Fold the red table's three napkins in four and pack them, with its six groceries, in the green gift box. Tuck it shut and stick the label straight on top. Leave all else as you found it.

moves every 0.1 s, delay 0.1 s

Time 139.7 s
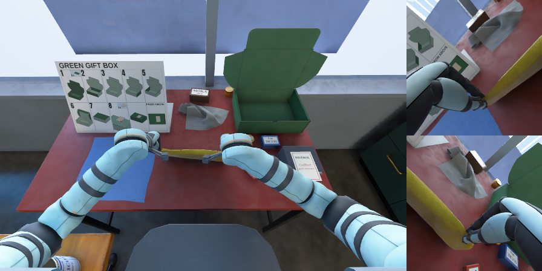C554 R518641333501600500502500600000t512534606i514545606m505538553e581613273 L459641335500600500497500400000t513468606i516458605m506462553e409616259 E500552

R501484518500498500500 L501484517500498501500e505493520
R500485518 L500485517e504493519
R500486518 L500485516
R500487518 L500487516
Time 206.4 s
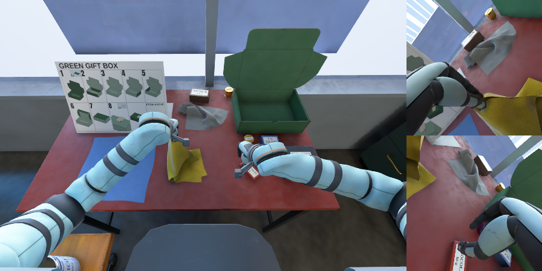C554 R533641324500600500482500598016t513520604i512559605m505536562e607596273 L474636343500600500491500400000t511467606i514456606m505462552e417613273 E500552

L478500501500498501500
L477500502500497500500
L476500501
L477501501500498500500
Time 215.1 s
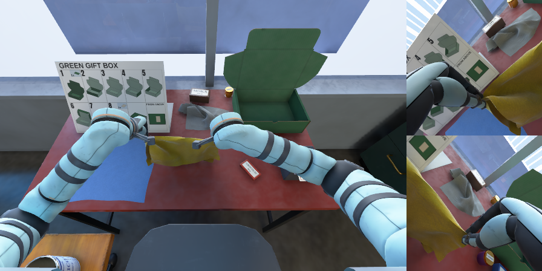C554 R511628336500600501495500600000t512532605i514544606m506537553e581601289 L453624334500600501501501400000t511467606i514456606m505462552e402610265 E500552

R516490485499503500500 L508498488
R516490485500503500500 L509499486
R514492486500502499500e511500494 L508499487
R511494489500502499500 L507499490
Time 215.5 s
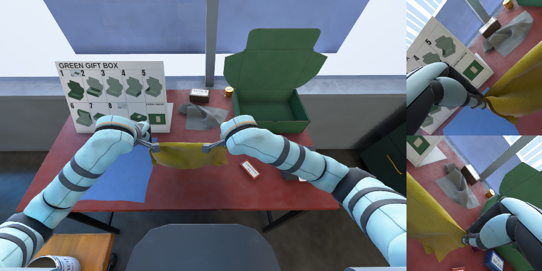C554 R517624330500600500498500600000t512532605i514544606m506537553e586603285 L456624329500600501501501400000t511467606i514456606m505462552e404612263 E500552

R507496493 L505499494
R503498496
L500498499
hold
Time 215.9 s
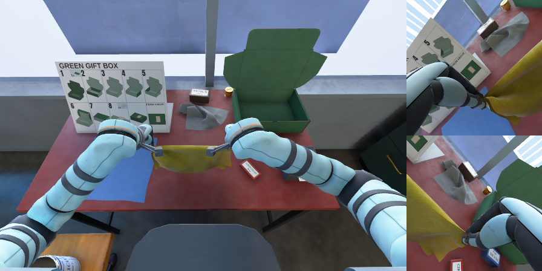C554 R520623327500600500500500600000t512532605i514544606m506537553e588603283 L458624327500600500501500400000t511467606i514456606m505462552e405613263 E500552

hold
hold
hold
L501499498
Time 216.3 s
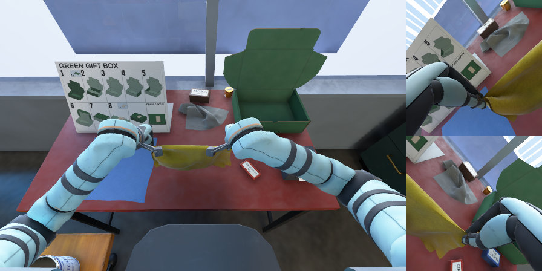C554 R520623327501600500500500600000t512532605i514544606m506537553e588603283 L458624327500600500501500400000t511467606i514456606m505462552e405613263 E500552

hold
hold
hold
hold
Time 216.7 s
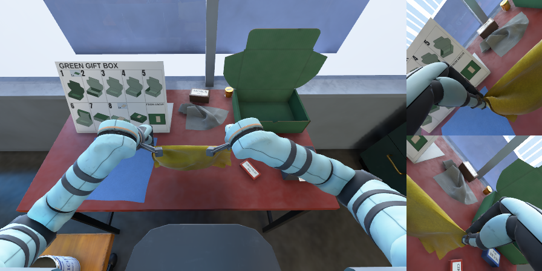C554 R520623327501600500500500600000t512532605i514544606m506537553e588603283 L458624327500600500501500400000t511467606i514456606m505462552e405613262 E500552

hold
R500499499
hold
hold
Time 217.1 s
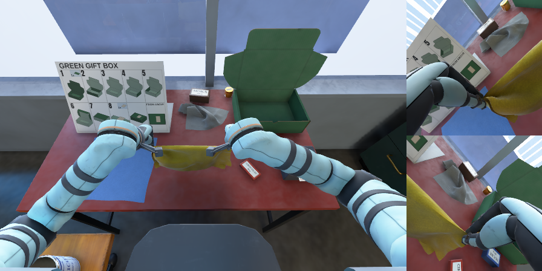C554 R520624327501600500500500600000t512532605i514544606m506537553e588603283 L458624327500600500501500400000t511467606i514456606m505462552e405613262 E500552

hold
hold
R500502496 L500502497
R500506494 L501506494
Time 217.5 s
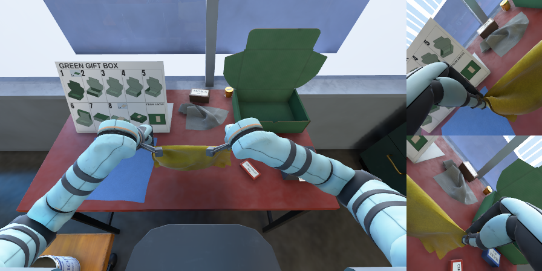C554 R520624327501600500500500600000t512532605i514544606m506537553e588603283 L458624327500600500501500400000t511467606i514456606m505462552e405613262 E500552

R500510493 L501511493
R500514494 L501514494
R501515497 L500514497
R501514501 L500514501
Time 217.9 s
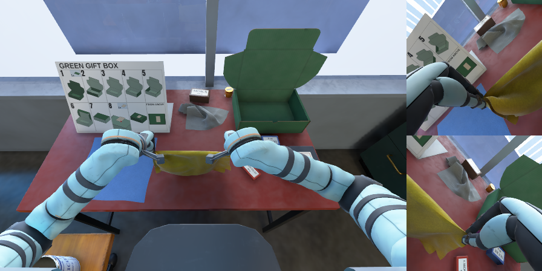C554 R520629325501600500500500600000t512532605i514544606m506537553e589604281 L458629325500600500501500400000t511467606i514456606m505462552e404614259 E500552

R501514504 L500513504
R500513506499500500500 L500513507499500500500
R500512509497500500500 L500512510498500500500
R500511513496500501500 L500511512497500500500
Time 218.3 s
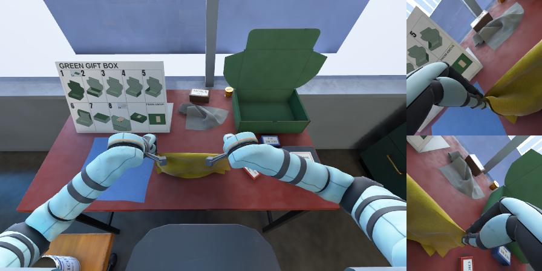C554 R520636327501600499500501600000t512532605i514544606m506537553e590605280 L458636328500600499501499400000t511467606i514456606m505462552e403614258 E500552

R500511516496500501500 L500511515496500500500
R501511517496500500500 L501511517495500500500
R501510517496500500500 L500510517495500500500e503495517
R500510516496500500500e495493511 L500510517496500500500
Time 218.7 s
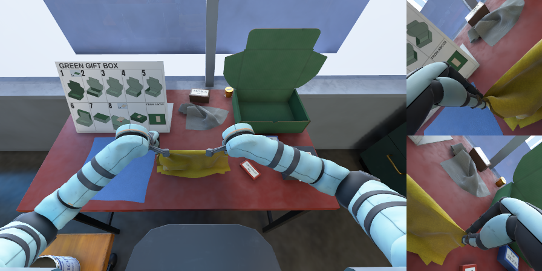C554 R520642335501600492500508600000t512532605i514544606m506537553e588603283 L458642334500600492501492400000t511467606i514456606m505462552e406613263 E500552

R500511516495500500500 L500511516496500500500
R500511515495500500500 L500511515495500500500
R500511515495500500500 L500512514495500499500
R501512515495500500500 L500511515495500500500
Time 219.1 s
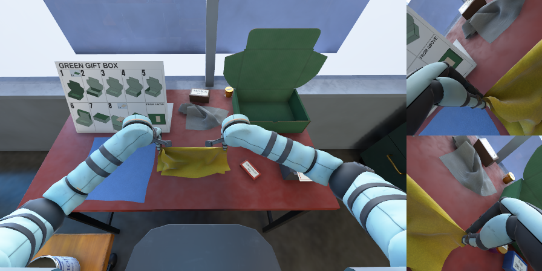C554 R520647341501599485500515599000t512532605i514544606m506537553e585601287 L458647341499599485501485401000t511467606i514456606m505462552e408611270 E500552

R501512515495500501500 L500511515495500500500
R500511515496500501500 L501512515495500500500
R500511514496500500500 L501511515495500500500
R501511515495500500500 L500511515495500500500
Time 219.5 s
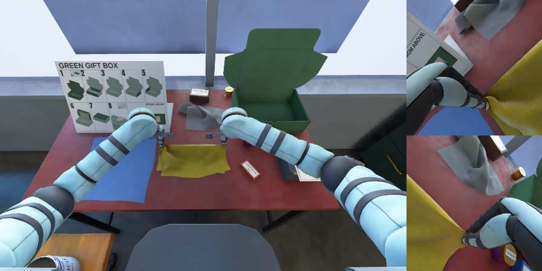C555 R520653348500597476500524597000t512532605i514544606m506537553e580599290 L458653348500597476501476403000t511467606i514456606m505462552e412609276 E500552

R501511515495500500500 L500511515496500500500
R500511515495500500500 L500511515496500500500
R500511515495500500500 L500510516495500500500
R500510516495500500500 L500509516495500500500
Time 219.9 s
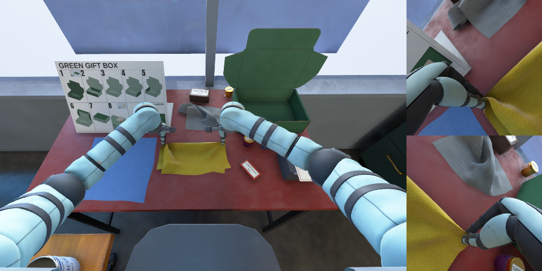C555 R520659355500595468500532595000t512532605i514544606m506537553e573597294 L458659355500595468501468405000t511467606i514456606m505462552e418606283 E500552

R500508513496500500500 L501508512496500500500
R501505508498500500500 L500505508498500500500
R500501503 L500501504
L500499500500500500500
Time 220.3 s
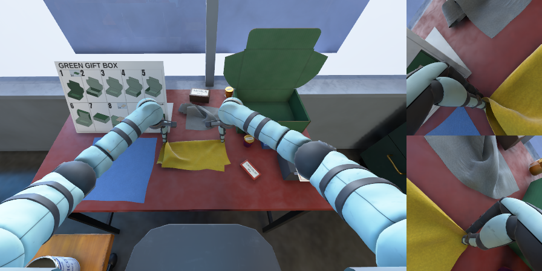C555 R520663360500593462500538593000t512532605i514544606m506537553e565595297 L458662360500593463501463407000t511467606i514456606m505462552e424602288 E500552

hold
R501498499
hold
Rt501507498i501494498m500500502 L500498499t502491497i501506498m500501502
R500498499t501497499i500505500m500499506 L499497500t501507500i499494500m500501503
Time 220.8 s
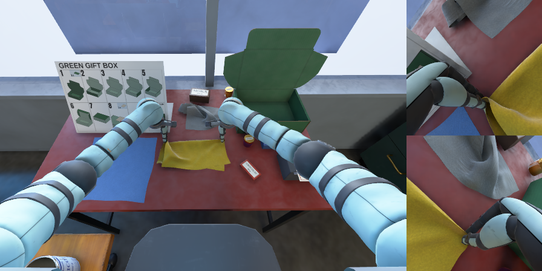C555 R520663360500593463500537593000t512532605i514544606m506537553e565595298 L458663360500593463501463407000t511467606i514456606m505462552e424602289 E500552

R500497499t500491499i498514500m500499507 Lt501514499i498486500m500501506
R501496500t501489499i499513499m500500505 L498497500t502513498i498482500m500502507
R501496500t500491500m500500505 Lm500501507
R500497500i500504500m500500502 L498497500t501504499i500494499m500501503
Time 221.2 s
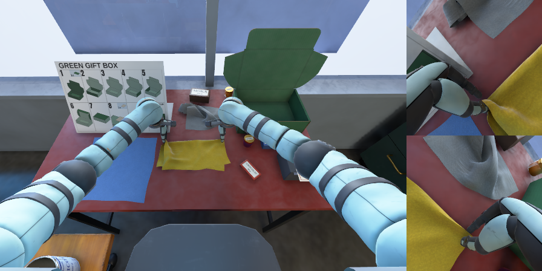C555 R520662361500593463500537593006t513526604i513553606m506537560e565594298 L457662361500593463501463407008t512476606i513447606m505463558e424602289 E500552

R500497500t500499500m500500502 Lt500501500m500500502
Lm500499501
L500498499
hold
